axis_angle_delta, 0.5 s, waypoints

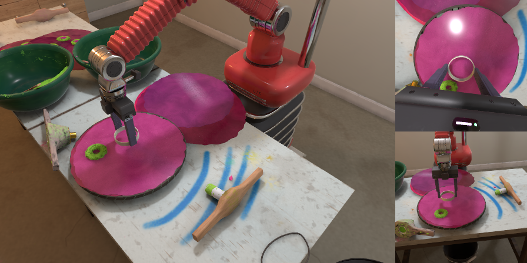R 727 -38 96, -1 0 -100, 6 100 0, 81. Camera 1030 610 782, -50 -50 -70, -72 70 1

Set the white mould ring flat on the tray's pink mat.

position: 1.1 1.4 -3.4; rotation: 0.08 -0.44 0.90 1.5; gripper: 10.0
